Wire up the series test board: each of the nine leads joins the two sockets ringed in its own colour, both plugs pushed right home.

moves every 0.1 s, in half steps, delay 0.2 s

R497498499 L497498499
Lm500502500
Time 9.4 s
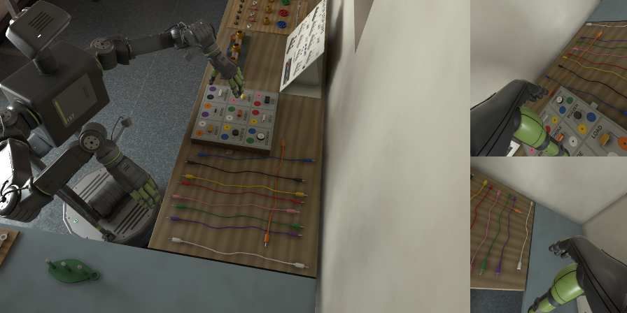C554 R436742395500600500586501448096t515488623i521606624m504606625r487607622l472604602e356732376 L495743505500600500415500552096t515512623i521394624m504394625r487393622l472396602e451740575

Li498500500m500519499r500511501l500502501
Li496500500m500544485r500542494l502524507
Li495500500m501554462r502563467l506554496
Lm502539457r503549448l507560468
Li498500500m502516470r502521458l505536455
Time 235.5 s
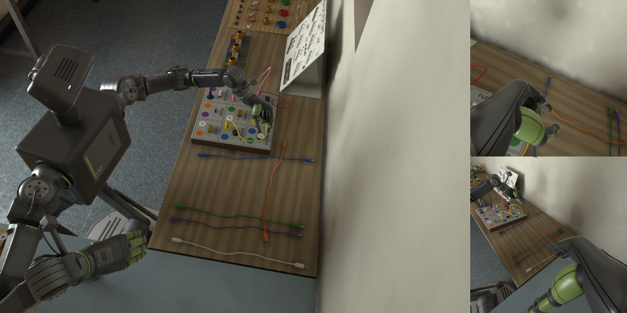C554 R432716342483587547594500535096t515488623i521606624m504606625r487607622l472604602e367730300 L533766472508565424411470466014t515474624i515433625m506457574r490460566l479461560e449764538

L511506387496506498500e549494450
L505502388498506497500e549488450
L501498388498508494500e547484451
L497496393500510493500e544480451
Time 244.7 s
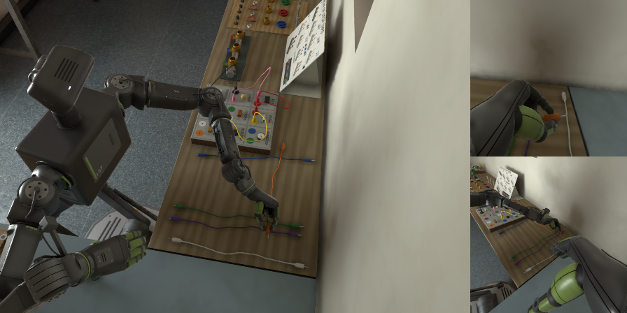C554 R432717342483586547594500535096t515488623i521606624m504606625r487607622l472604602e367730300 L534781385505568427400500493002t516465624i516441625m507456564r490458557l478459552e483746492

L496396490493500500500e508454495
L496396490493502500500e508446495
L495394492494502499500
L494396494494500499500
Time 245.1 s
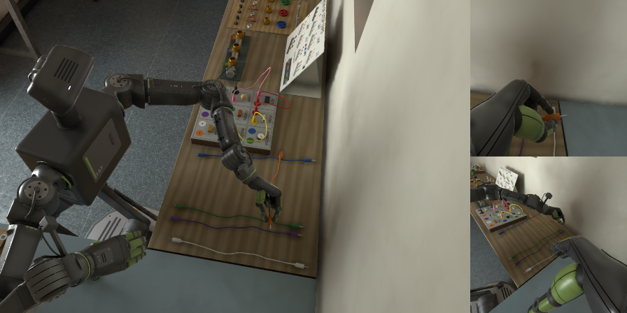C554 R432716342483586547594500535096t515488623i521606624m504606625r487607622l472604602e367730300 L533761383505565424400500493002t516465624i516441625m507456564r490458557l478459552e485739492

L492396498493500500500
L488398503494500502500e500452500
L482400513496500500500e498450508
L479404527494500499500e496458519
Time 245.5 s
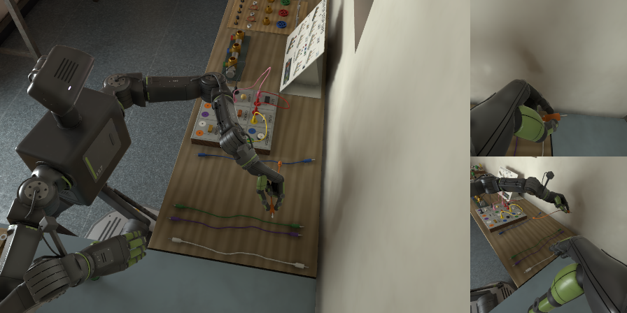C554 R432717342483586547594500535096t515488623i521606624m504606625r487607622l472604602e367730300 L532738381505561421400500494001t516465624i516441625m507456564r490458557l478459552e486728490

L470426550493500500500e492472540
L464450567496502500500t501493498i500507498r500500499
L466472569507512500500t501491497i501509497m500500499
L470492564519524500500t501490497i501510497
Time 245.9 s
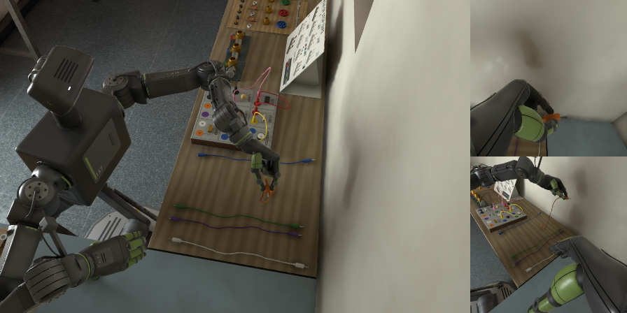C554 R432717341483586547594500535096t515488623i521606624m504606625r487607622l472604602e367730300 L526720389505558419400500493001t516465624i516441625m507456564r490458557l478459552e485719495

L472502560523530499500t502488496i502512496r500499499
L472506560524530497500t502486495i502513495
L472508560524528497500t502485495i503515495
L470510561525528494500
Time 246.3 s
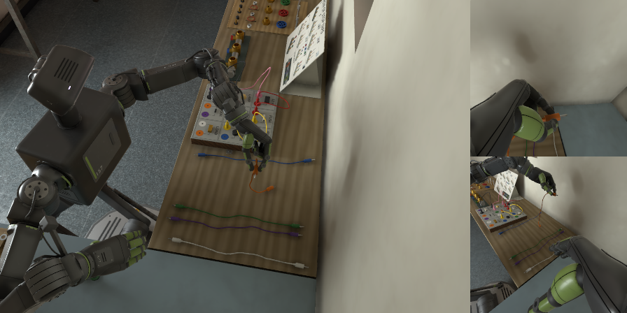C554 R432717342483586547594500535096t515488623i521606624m504606625r487607622l472604602e367730300 L519719403492568427401500511001t516464624i516442625m507456563r490457556l478459551e481717508

L469512560523530492500
L471514559523530492500t501490497i501510496l500500499
L471516559522528491500t501489496i501512495
L471518556521528489500t501490497i500510496
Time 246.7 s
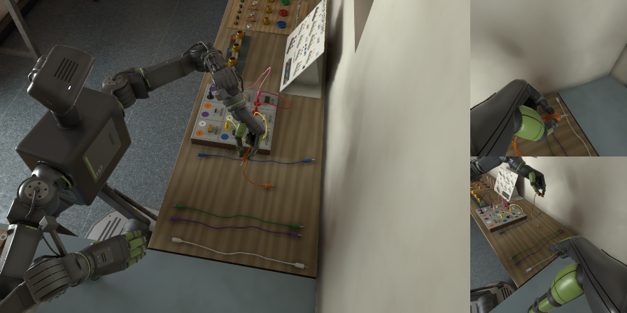C554 R432716342483586547594500535096t515488623i521606624m504606625r487607622l472604602e367730300 L511723416482581444405501532000t516464624i517442625m507456563r490457556l478459551e477717517

L470520557521528489500t501494498i500505498
L470520557520528487500l501500501
L470522557519530485500r499500501e476498534
L469522555519530485500e474502538
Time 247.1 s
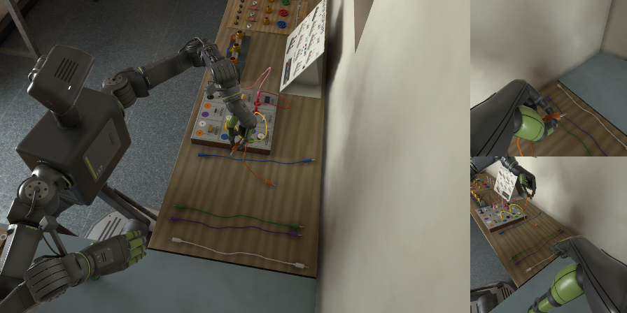C554 R432717342483586547594500535096t515488623i521606624m504606625r487607622l472604602e367730300 L505728429479590462414501551001t516464624i516441625m507456563r490457556l478459550e473718525

L469522555518528484500
L469524555517528482500
L469526555515528483500
L469526555514528481500
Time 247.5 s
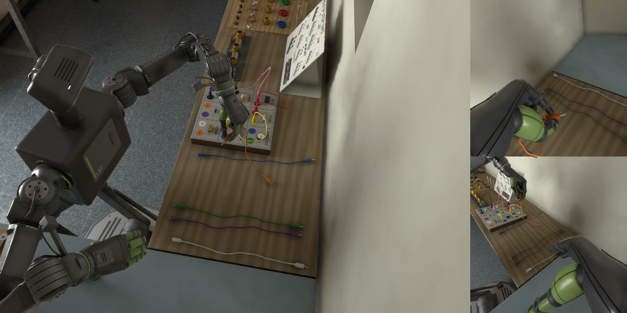C554 R432716342483586547594500535096t515488623i521606624m504606625r487607622l472604602e367730300 L498734443485597482430503571001t516464624i516441625m507456563r489457557l478459551e466720535

L467526556513530480500
L466526555513530480500
L468528554512528478500
L469528555509528477500
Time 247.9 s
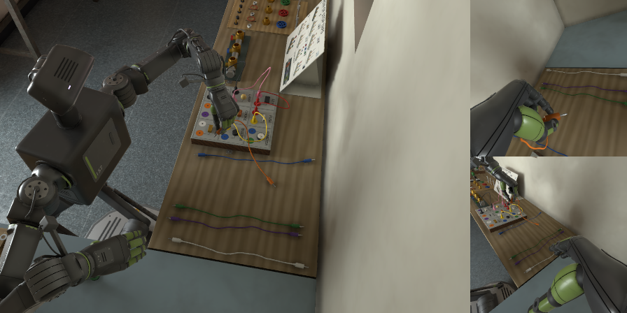C554 R432716342483586547594500535096t515488623i521606624m504606625r487607622l472604602e367730300 L492740454496600493445504583001t516464624i516441625m507456563r489457557l478459551e459722542

L467528556508528479500
L467530556508528479500t500494498i501507498
L468532554507528477500
L468534554504530476500
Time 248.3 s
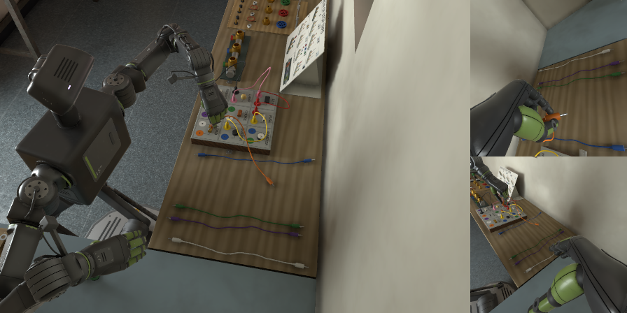C554 R432716342483586547594500535096t515488623i521606624m504606625r487607622l472604602e367730300 L485747466512599500465505593001t516464624i516441625m507456563r489457557l478459551e445724552

L469534555502530477500
L470536554502528477500e396506523
L472538553501528476500e396512516
L472540553499530477500e397514509
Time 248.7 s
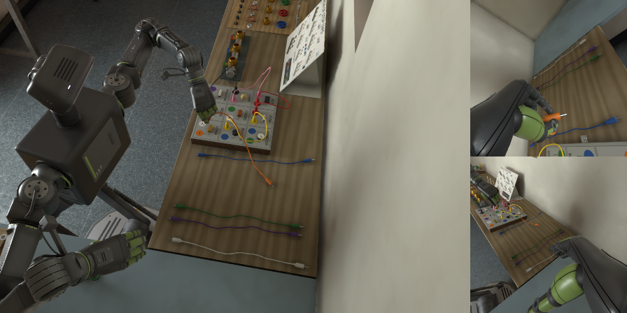C554 R431716342483586547594500535096t515488623i521606624m504606625r487607622l472604602e367730300 L479754478529596498487506599001t516465624i516441625m507456563r489457557l478459551e423725560

Re498500501 L474544552499530477500e403516500
L476550548498530478500e416524494
Re497498499 L477552543495530477500t499493498i501507498e423530490
L481556541495530477500t499494498i501506498e438536487
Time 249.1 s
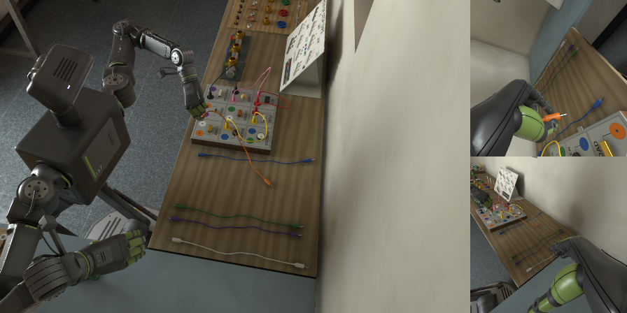C554 R431716342483587547594500535096t515488623i521606624m504606625r487607622l472604602e367730300 L473764488545589489510507599001t516465624i516441625m507456563r489457557l478459551e400728561

L484560534495530477500t500493498i501507498
L487562527493528478500t500494499
L491558520492526479500
L496552512492524484500i501506498
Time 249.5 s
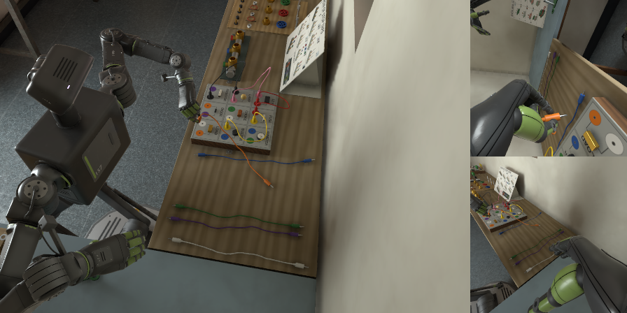C554 R431716342483587547594500535096t515488623i521606624m504606625r487607622l472604602e367730300 L469776496556579474532508594001t515464624i516441625m507456563r489457557l478459551e386735558

L500542507494518487500t501494498
L500530504496514490500
L499516503
L500504500500502500500
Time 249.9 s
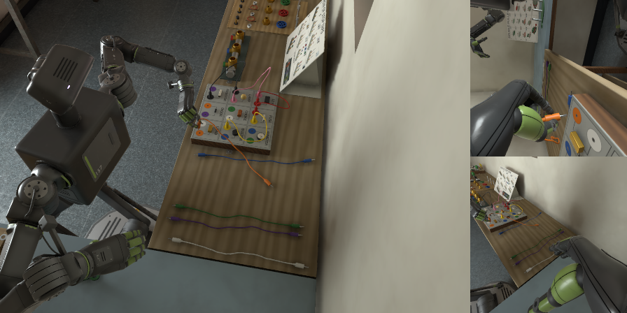C554 R431716342483587547594500535096t515488623i521606624m504606625r487607622l472604602e367730300 L468787498560569460549509587001t515465624i516441625m507456563r489457557l478459551e384743556

hold
L502498499
hold
L503506501500500493500
L503512501499500487500
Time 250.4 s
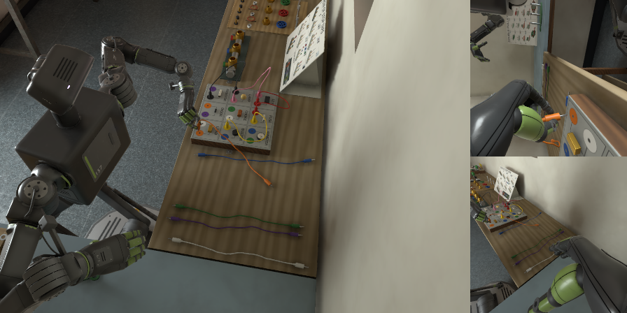C554 R431716342483587547594500535096t515488623i521606624m504606625r487607622l472604602e367730300 L468788498560569459549509586001t516465624i516441625m507456563r489457557l478459551e384743557

L503512501498500489500
L500508500498500494500
L500504500
hold
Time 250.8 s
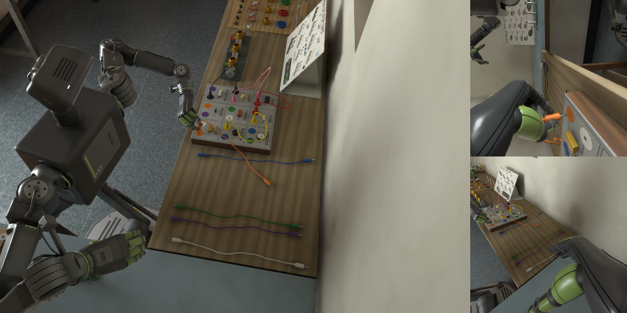C554 R431716342483587547594500535096t515488623i521606624m504606625r487607622l472604602e367730300 L469790498564564458550506586001t516465624i516441625m507456563r489457557l478459551e383745555

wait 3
L502500499
L503502498
hold
hold
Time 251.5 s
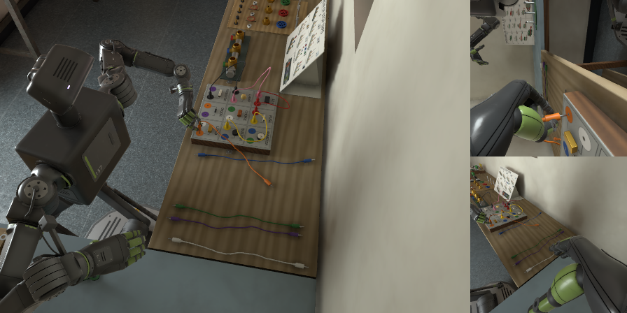C554 R431716342483587547594500535096t515488623i521606624m504606625r487607622l472604602e367730300 L469790498565564458550506586001t516465624i516441625m507456563r489457557l478459551e382746555

L500498500
Lm499500501
L498498501i501505499
L499498503498500501500t501495499r500501501
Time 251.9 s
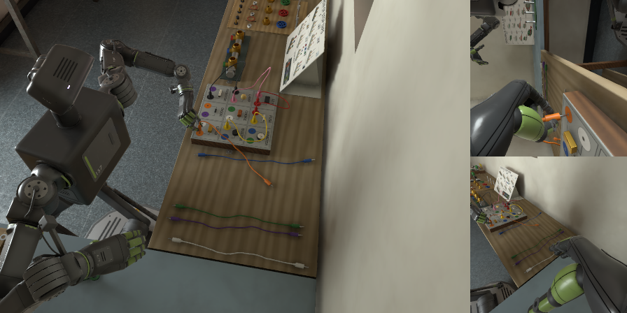C554 R431716342483587547594500535096t515488623i521606624m504606625r487607622l472604602e367730300 L469791498565564458550506586001t516465624i516441625m507456563r489457557l478459551e382746555

L501500502m500500501l501500501
L500502500
L500504500i500504498m500500502r500500501
hold
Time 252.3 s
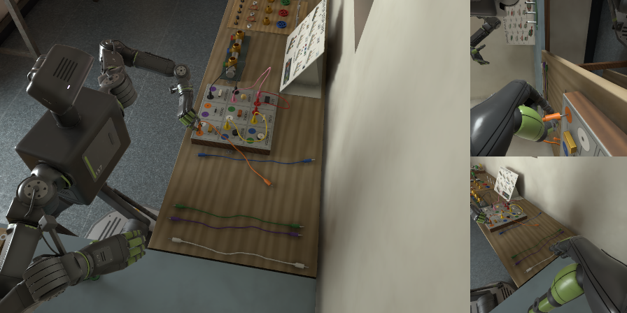C554 R431716342483587547594500535096t515488623i521606624m504606625r487607622l472604602e367730300 L469791498564564458550507586001t516465624i516441625m506456564r490458558l478459552e382746555

L502502499i500504499l500501501
L503502498t500496499
L503502501
Lt500495499i501506499
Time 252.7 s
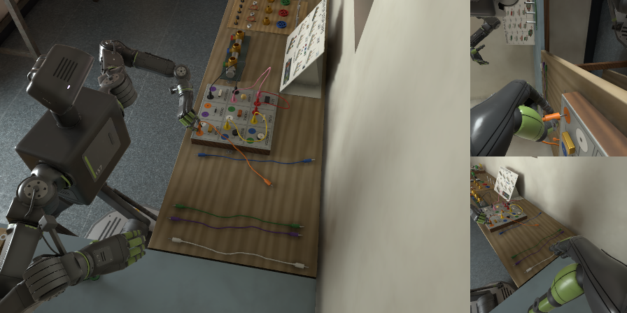C554 R431716342483587547594500535096t515488623i521606624m504606625r487607622l472604602e367730300 L469791498565564458550507586001t516464624i516440625m506456566r490458558l478459553e382746555

L498500501
L498502501
L499502498
L501502497
